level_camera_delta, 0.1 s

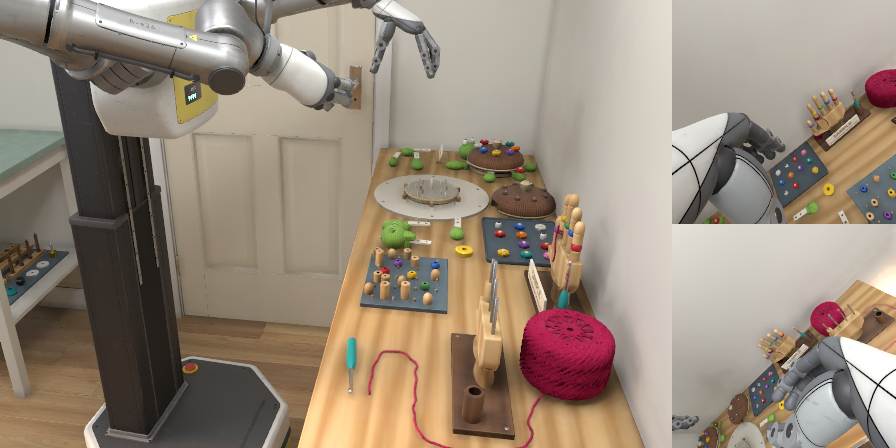R -1 248 1086, 36 28 89, 73 51 -46, 22, tips 15 32 135, 25 69 135, 7 69 135, -11 44 71. L 141 292 1376, 0 100 0, -98 0 22, 104, tips 9 10 133, 25 -112 135, 6 -113 135, -11 -113 131. Base. Camera 731, 0 43 90, 100 0 0

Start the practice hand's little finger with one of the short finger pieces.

R544472499573532515501t500499500i500501500m500500500r500500500 L500500500500500500500 B500500500
